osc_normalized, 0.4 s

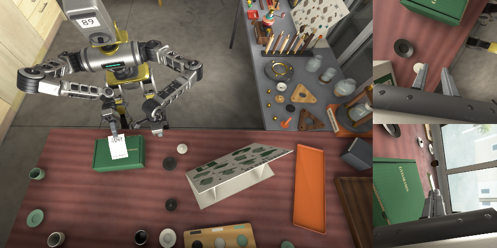R 476 -22 186, 94 8 -34, 34 0 94, 0. L 486 187 172, 0 1 -100, -100 0 0, 30. Base. Camera 909 264 1014, -46 6 -89, 18 98 -3

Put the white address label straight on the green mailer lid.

[0.000, 0.008, 0.000, 0.000, 0.000, 0.000, 0.99, -0.001, 0.007, 0.000, 0.000, 0.000, 0.000, 0.46, -0.018, 0.000, -0.108]
